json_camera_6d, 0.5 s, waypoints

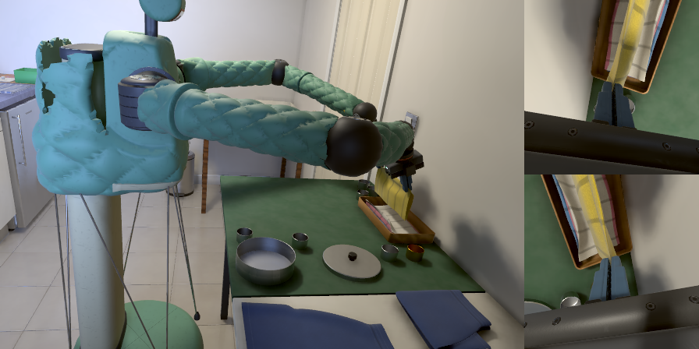R 486 43 1259, 31 79 52, 93 -36 -1, 2. L 456 -39 1458, 35 90 27, -93 36 1, 2. Base. Camera 646, 9 -93 -36
{"right": {"position": [0.486, 0.043, 1.259], "rotation": [-0.181, -0.491, 0.852, 0.932, -0.362, -0.011], "gripper": 0.002}, "left": {"position": [0.456, -0.039, 1.458], "rotation": [0.086, 0.254, -0.963, -0.933, 0.359, 0.011], "gripper": 0.002}, "base": [0.000, 0.000, 0.000]}

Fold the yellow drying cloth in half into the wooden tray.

{"right": {"position": [0.567, 0.063, 1.271], "rotation": [-0.193, -0.481, 0.855, 0.901, -0.431, -0.039], "gripper": 0.000}, "left": {"position": [0.537, -0.019, 1.471], "rotation": [0.077, 0.255, -0.964, -0.902, 0.429, 0.041], "gripper": 0.000}, "base": [0.000, 0.000, 0.000]}
